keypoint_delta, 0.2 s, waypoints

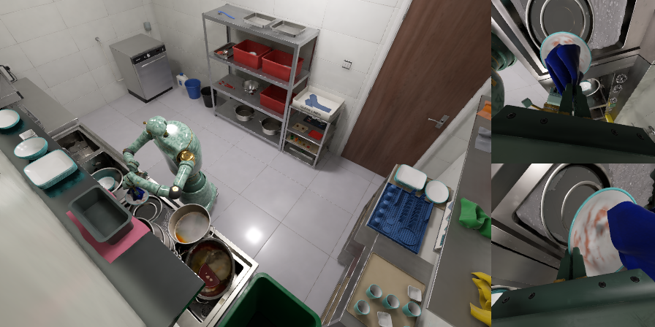R -869 1604 1081, -5 88 -47, 38 -42 -82, 2. L -813 1438 975, -37 89 25, -87 -24 -44, 5. Base. Camera 2499, 1 76 65, 100 -1 0

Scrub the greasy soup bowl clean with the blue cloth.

R500500501502497495498501502 L499504501504500502496498498 B500500500
